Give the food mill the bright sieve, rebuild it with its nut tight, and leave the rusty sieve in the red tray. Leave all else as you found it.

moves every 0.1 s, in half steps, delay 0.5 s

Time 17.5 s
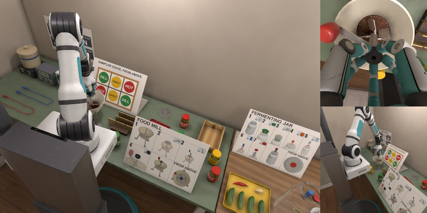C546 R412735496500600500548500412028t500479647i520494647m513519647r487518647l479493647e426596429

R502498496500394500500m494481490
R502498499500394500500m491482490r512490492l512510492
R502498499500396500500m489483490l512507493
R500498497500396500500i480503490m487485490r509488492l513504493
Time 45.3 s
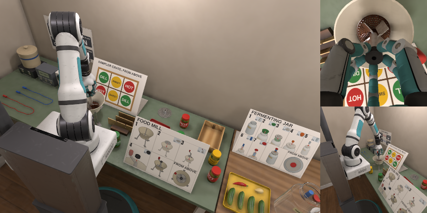C546 R412734495500600500501500600029t500479647i521494647m513518647r486519646l480493647e427595429

R500496497500398500500
R500496497500400500500
R500496497500400500500
R499496496500400500500
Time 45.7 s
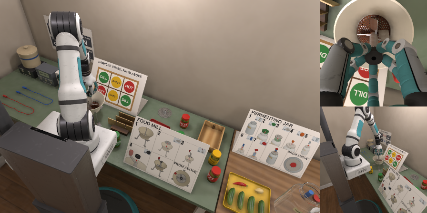C546 R412734495500600500432500573027t500479646i520494646m513518647r486518646l480493647e427595429

R501496494501400502500
R501494494501398502500
R501492494500398500500
R501492494500400500500
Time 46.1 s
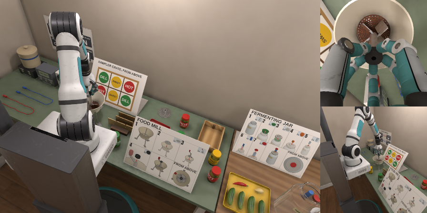C546 R412734495500600500400500507027t500479646i520494646m513518647r486518646l480493647e427595429

R501492494500400500500
R502494496500406500500
R500496497500440500500
hold
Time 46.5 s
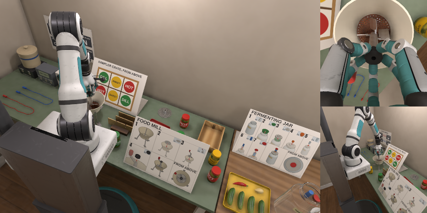C546 R412734495500600500423500436027t500479646i520493646m513517647r486518646l480493647e427595428

R502498496
hold
R502496496
R502486496
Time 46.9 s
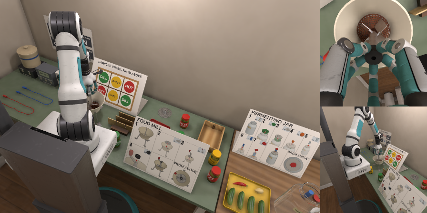C546 R412733495500600500486500401027t500479646i520493646m513517647r486518646l480493647e427594428

R499470496500502500500
R491448495500518500500
R480436491500540500500
R465448485500564500500
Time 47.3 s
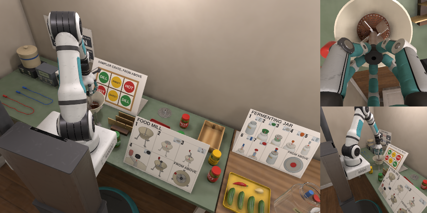C546 R412733495500600500495500400027t500479646i520493646m513517647r487518646l480493647e427594428

R454468481500582500500r511488492l516508490
R451484480500590500500
R451492480500592500500
R451496480500592500500
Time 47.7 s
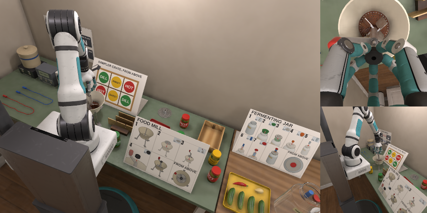C546 R411725495500600500485500401027t500479646i520493646m513517647r487518646l480493647e427592424

R451498480500592500500
R451498477500592503500
R451498477500592503500
R450498479500592500500
